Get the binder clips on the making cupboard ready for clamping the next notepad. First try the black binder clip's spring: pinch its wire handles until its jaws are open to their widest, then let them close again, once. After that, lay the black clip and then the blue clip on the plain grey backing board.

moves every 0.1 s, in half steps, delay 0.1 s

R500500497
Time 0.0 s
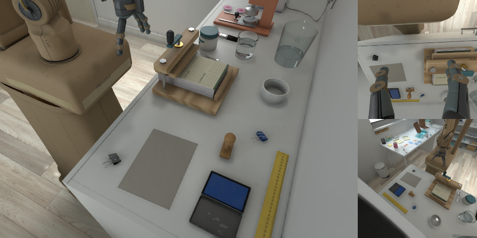C551 R469587394500600500545500589106t500437622i510562623m490562623e421508398

R496494480500504500500t500505500i500495500m500495500
R488486455500508500500
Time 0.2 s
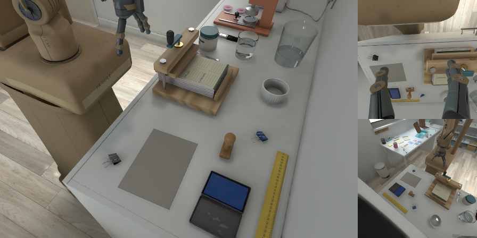C551 R469586393500600500545500589106t500437622i510562623m490562623e421508398

R481478429500514500500t500504500i500496500m500496500
R475472408500518500500t500504500i500496500m500496500
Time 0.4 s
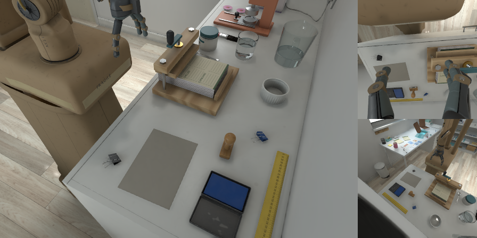C551 R467584387500600500549500587102t500441623i510558624m490558624e420507398

R472470400500520500500i500496500m500496500
R472470397498522501500t500503500i500496500m500496500
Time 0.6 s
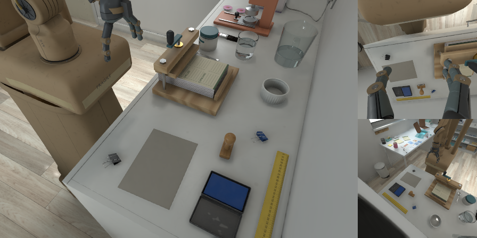C551 R464581377501600501555499584098t500443623i510555624m490555624e418507397

R472468397497522503500t500503499i500496499m500496499
R470468396498520501500i500497499m500497499
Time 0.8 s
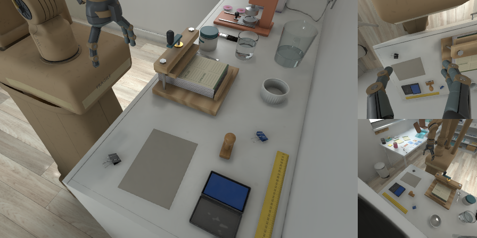C551 R461578366501600501562499579093t500445623i510553624m490553624e418507395

R470468396498520501500t500503500i500496500m500496500
R470468396498522501500t500503500i500495500m500495500
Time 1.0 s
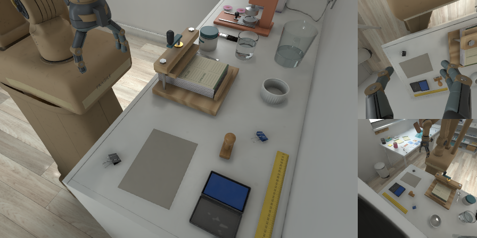C551 R458574355501600501567499574089t500447622i510550623m490550623e420508392

R472470397498522501500t500504500i500495500m500495500
R473470399497520503500t500504500i500495500m500495500
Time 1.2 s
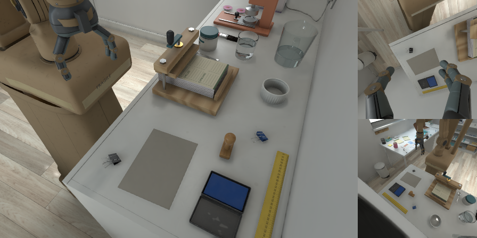C551 R455570344501600501573499568084t500449622i510547623m490547623e422509387

R476474412497518503500t500503500i500495500m500495500
R481480432497514500500t500503500i500495500m500495500
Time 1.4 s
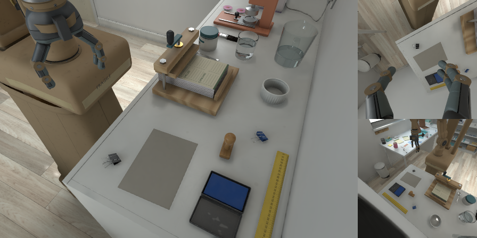C551 R452567334500600501578499562079t500451622i510545623m490545623e424511380

R489488457497508500500t500504500i500495500m500495500
R496496483498504501500t500504500i500495500m500495500
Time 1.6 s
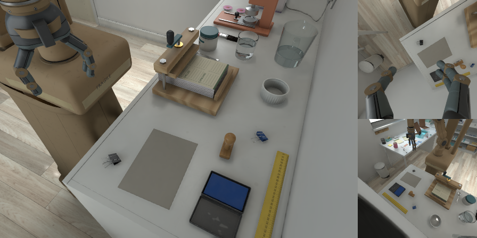C551 R450565328500600501581499559075t500453622i510542623m490542623e425514375

Rt500504500i500495500m500495500
R502500499t500504500i500495500m500495500
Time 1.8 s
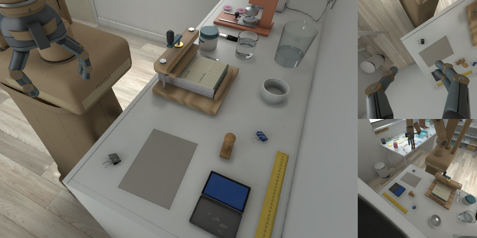C551 R449565327500600500582500558069t500455622i510539623m490539623e425515373

Rt500504500i500495500m500495500
Rt500504500i500495500m500495500
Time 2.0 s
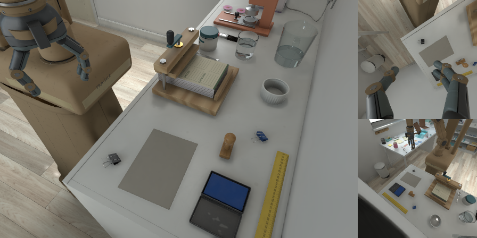C551 R449565327500600500582500558064t500458622i510536623m490536623e425515373

R500506497t500504500i500495500m500495500
R502514499t500504500i500495500m500495500e500514500
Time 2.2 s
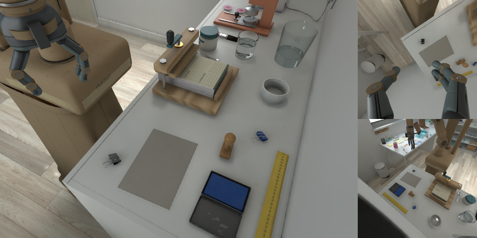C551 R449565326500600500582500558059t500460622i510533623m490533623e425515373

R502524499t500504500i500495500m500495500e500528500
R502532499t500505500i500495500m500495500e500536500
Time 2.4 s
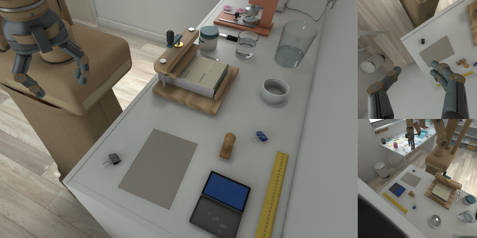C551 R449567326500600500582500558054t500462622i510531623m490531623e425516373

R499540498t500505500i500495500m500495500e498538501
R499550498t500505500i500495500m500495500e498540501
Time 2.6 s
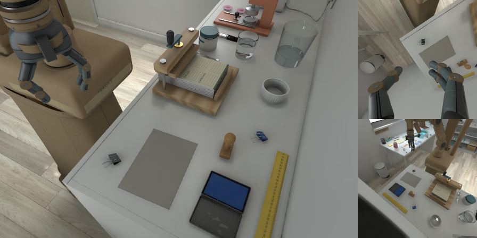C551 R449571326500600500582500558049t500465622i510528623m490528623e425520373

R502550499t500505500i500495500m500495500e498540501
R502544499t500505500i500495500m500495500e500540500
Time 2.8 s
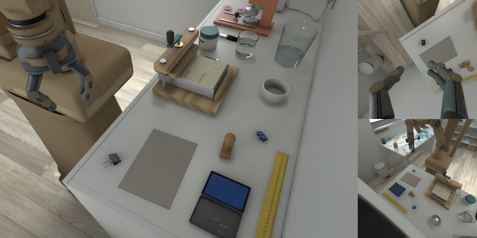C551 R449577326500600500582500558043t500468622i510525623m490525623e425524373

R502542499t500505500i500495500m500495500e500540500
R500540497t500505500i500495500m500495500e500540500
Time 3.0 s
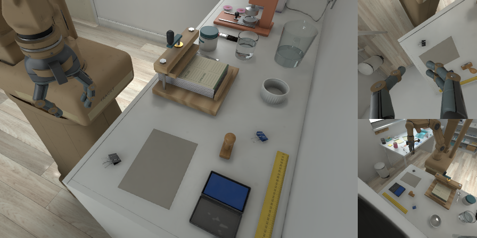C551 R449582327500600500582500558037t500471622i510522623m490522623e425529374

R500540497t500505500i500495500m500495500e500540500
R499538498t500505500i500495500m500495500e500540500
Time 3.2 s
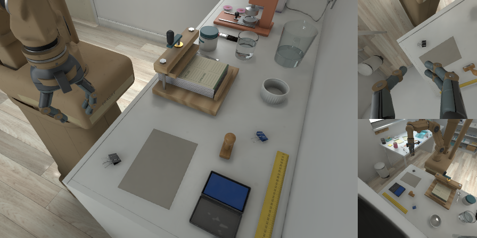C551 R449586326500600500582500558031t500474622i510519623m490519623e425533373

R500540500t500505500i500495500m500495500e498540501
R502542499t500505500i500495500m500495500e500540500
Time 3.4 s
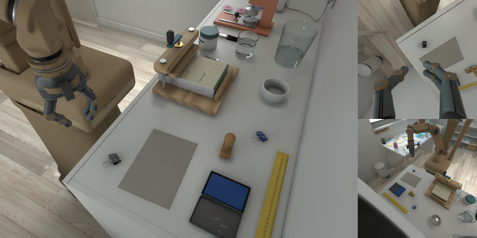C551 R449591326500600500582500558025t500477622i510517623m490517623e425538374

R502540499t500505500i500495500m500495500e500540500
R500540497t500505500i500495500m500495500e500540500
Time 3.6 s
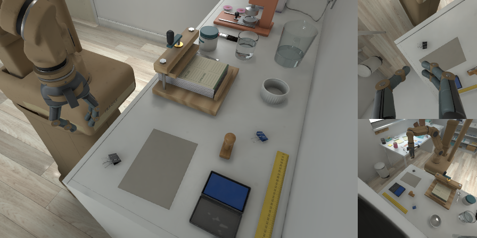C551 R449595326500600500582500558020t500480622i510514623m490514623e425542374

R500540497t500505500i500495500m500495500e500540500
R500540500t500505500e500540500
